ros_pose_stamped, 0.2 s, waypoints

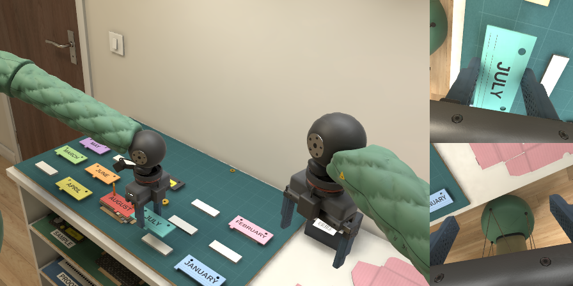R 651 -86 1090, 0 0 -100, 0 -100 0, 110. L 566 331 891, 0 0 -100, 98 20 0, 49. Camera 144 -369 1606, 58 64 -51, 77 -64 6
right_pose: {position: {x: 0.6506, y: -0.0863, z: 1.0904}, orientation: {x: 1.000, y: 0.000, z: -0.001, w: 0.001}}
right_gripper: {position: 0.1100}
left_pose: {position: {x: 0.5664, y: 0.3307, z: 0.8908}, orientation: {x: 0.631, y: 0.776, z: 0.000, w: 0.001}}
left_gripper: {position: 0.0490}

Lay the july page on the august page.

right_pose: {position: {x: 0.6507, y: -0.0860, z: 1.0905}, orientation: {x: 1.000, y: 0.000, z: -0.001, w: 0.001}}
left_pose: {position: {x: 0.5645, y: 0.3786, z: 0.9032}, orientation: {x: 0.632, y: 0.775, z: 0.000, w: 0.002}}
left_gripper: {position: 0.0442}
